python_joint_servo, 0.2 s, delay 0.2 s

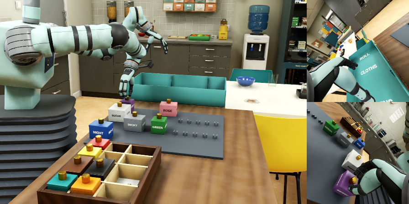R joints 106 12 -96 71 -111 133 -28, 411 14 83, 0 0 -100, -57 -82 0, 28, tips 13 19 104, 20 60 105, 5 60 105. L joints 61 44 -12 103 94 -136 85, 565 244 240, 0 0 -100, -100 0 0, 81, tips 13 10 103, 18 -89 104, 3 -90 105. Torso joints 243. Base. Camera 357 -1286 438, 12 95 -28, 99 -12 1
right.servo_j([1.846, 0.213, -1.671, 1.237, -1.943, 2.313, -0.490])
right.gripper.move(0.028)
right.move_thumb(0.013, 0.019, 0.104)
right.move_index(0.020, 0.060, 0.105)
right.move_middle(0.005, 0.060, 0.105)
left.servo_j([1.068, 0.772, -0.214, 1.793, 1.647, -2.371, 1.479])
left.gripper.move(0.081)
left.move_thumb(0.013, 0.010, 0.103)
left.move_index(0.018, -0.089, 0.104)
left.move_middle(0.003, -0.090, 0.105)
torso.move(0.243)
base.move(0.000, 0.000, 0.000)

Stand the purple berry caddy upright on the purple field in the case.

right.servo_j([1.829, 0.207, -1.675, 1.232, -1.948, 2.297, -0.481])
right.gripper.move(0.015)
right.move_thumb(0.013, 0.025, 0.104)
right.move_index(0.020, 0.052, 0.105)
right.move_middle(0.005, 0.051, 0.105)
